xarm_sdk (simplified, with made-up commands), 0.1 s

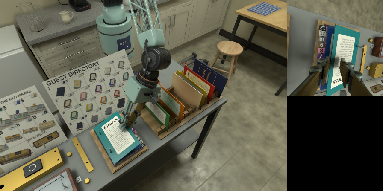R 900 -424 942, -1 -49 -87, 0 -87 49, 30. Base. Camera 1310 -580 1618, -56 36 -74, 57 82 -4
arm.set_servo_cartesian([899.6, -424.1, 942.3, 150.4, 0.3, -0.3])
arm.set_gripper_position(145)
base.move(0.0, 0.0, 0.0)

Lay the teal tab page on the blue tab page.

arm.set_servo_cartesian([899.0, -417.1, 933.3, 154.9, 0.2, -0.3])
arm.set_gripper_position(147)
